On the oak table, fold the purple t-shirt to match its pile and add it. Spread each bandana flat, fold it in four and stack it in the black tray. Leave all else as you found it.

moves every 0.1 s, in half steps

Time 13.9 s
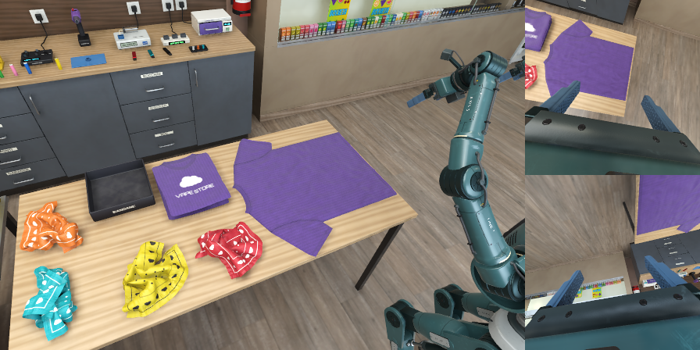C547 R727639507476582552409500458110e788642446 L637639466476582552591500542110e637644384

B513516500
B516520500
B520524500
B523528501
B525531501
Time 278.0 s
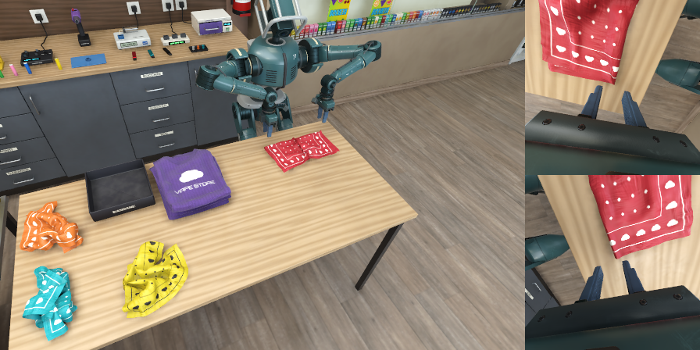C547 R525758566502600495543495410036e456675550 L599758601502600495458505590036e655678645

R501514497 L499514498
R502528495 L499528498
R503538492 L501540497e495512482
R504544491e517516489 L501544497500500500497
R504546494 L501548497
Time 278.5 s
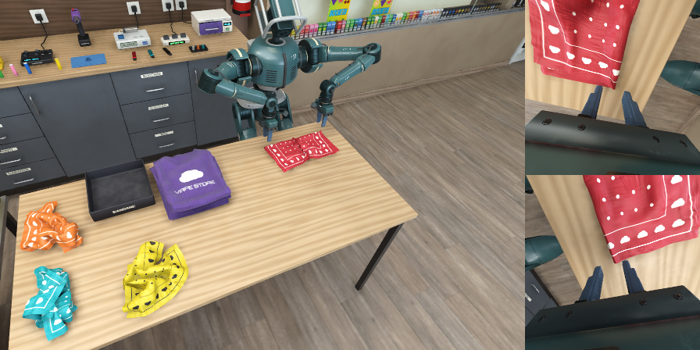C547 R526766565502600495543495410036e459679548 L599766600502600495458505590036e655681641

R503548496e507534487 L501550497
R501548497e503548489 L500548500
R499544498e507540492 L500544500
R500538500e505528493 L500540500
R500532500e508520494 L499534498e502530495
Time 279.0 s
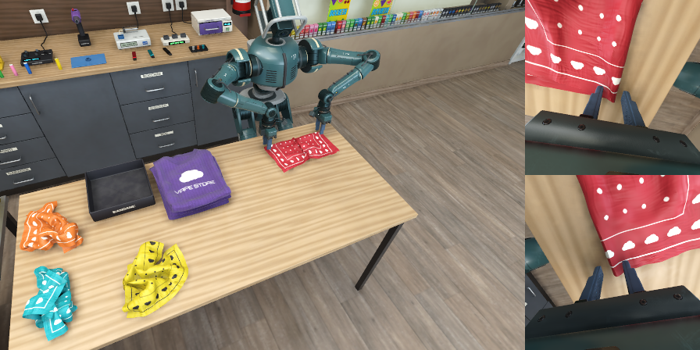C547 R526778564502600495543495410036e461688545 L600779600502600495458505590033e654688637

R499520498 L499520498
hold
hold
hold
R500506500
Re496518500
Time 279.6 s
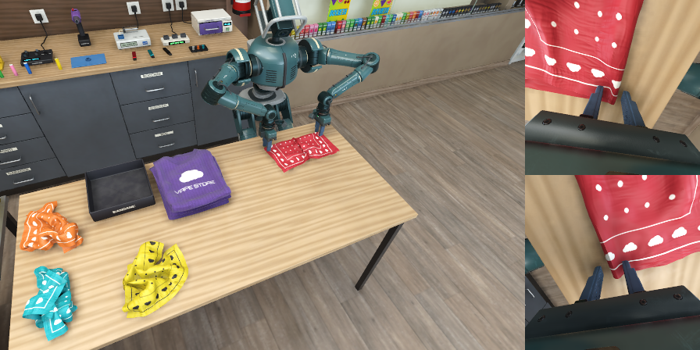C547 R526780564502600495543495410036e462689545 L599781600502600495458505590033e655691637

hold
R500508500
hold
hold
R499508498500500500495 L502504499500500500497
R501508497500500500491 L501504497500500500493
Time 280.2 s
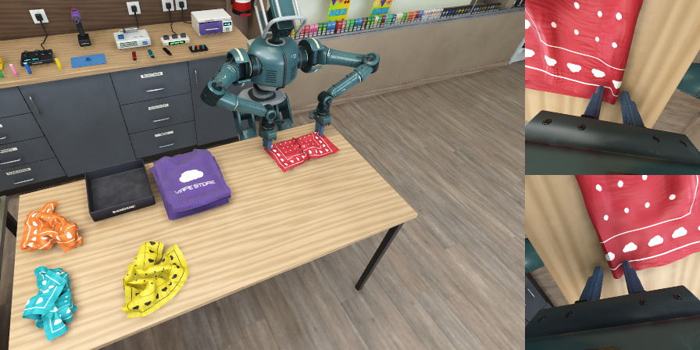C547 R526780564503600495543495410031e461691545 L599781600503600495458505590027e655691637

L504504494
R501508497501502502495 L503504496500500500496
L503504496
R499508498501500502496 L501504497501500502496
L503504496
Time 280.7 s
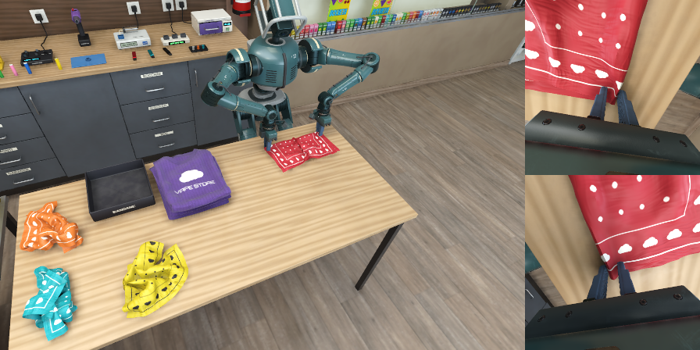C547 R526780563502600494542494410019e461691545 L600781599502600495458505590020e655691637

R499508498502500499496 L503504496500500500495
R501508497
R501508497501500502494 L501504497502500499495
R500508496501500502500 L503504496
R502508495503500501495 L503504496501500502497
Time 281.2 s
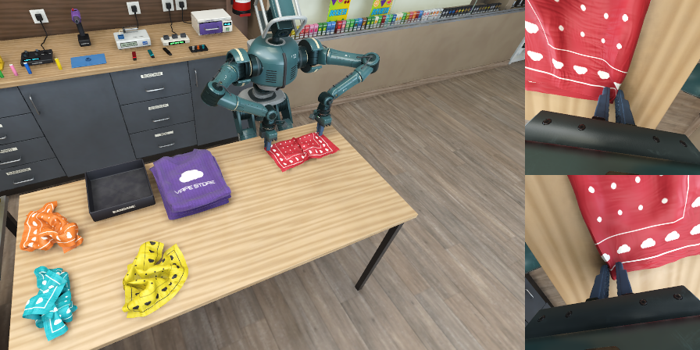C547 R527780563502600495542494410011e461691545 L600781598503600495458506591010e655691636

R502508495 L503504496
R502508495500500500496 L503506496500500500497
R502508495 L503506496
R502510495 L504506495
R502510495 L504506495
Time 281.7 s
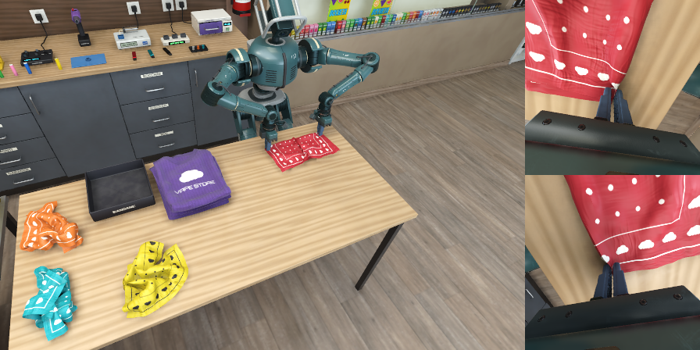C547 R527780562503600495543494410005e461691545 L600781598503600495458506591007e655691637

L504506495
L503506496
hold
hold
R501494493503500501500 L504492494503500501500
R502478490504500503500 L508476489505500502500
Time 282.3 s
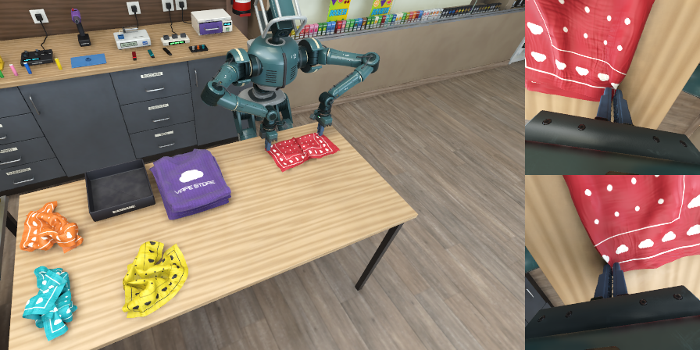C547 R527780561502600496543495410003e461691545 L601780597502600495458505591005e655690637

R503466489504500503495 L510466488
R503458489504500503500 L508458489504500503495
R505454488505500502500 L507456487505500502500
R506454486e496472506 L510454484505500502500
R507452483503500501500 L511452481
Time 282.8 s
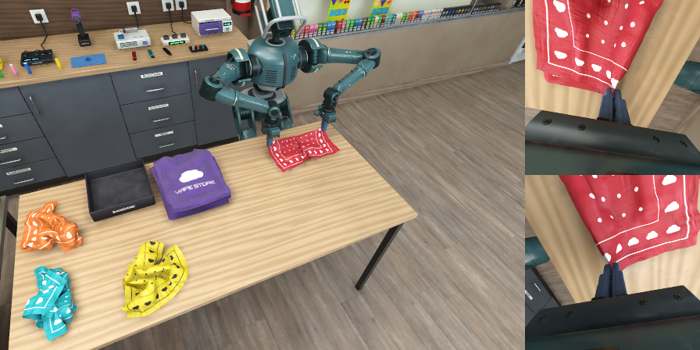C547 R528768558501600499543499410003e459685547 L603769593500600500458500591003e655685639

R508450480 L512450480
R508450476 L512450476
R509448473 L514448475e492472502
R512446471 L515446472
R513444469 L514444470
